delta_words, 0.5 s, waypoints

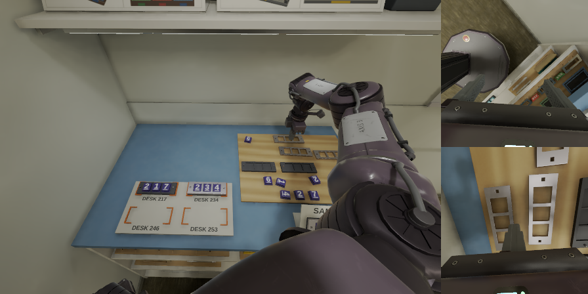R 344 586 629, 6 100 5, -3 6 -100, 0. L -208 611 4, -12 99 0, -62 -7 78, 110. Base. Head -34 46. Camera 641, 0 72 69, 100 0 0

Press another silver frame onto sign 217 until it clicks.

R right 2 up 1 near 6 tipaway 0 open 40 L away 1 B500500500
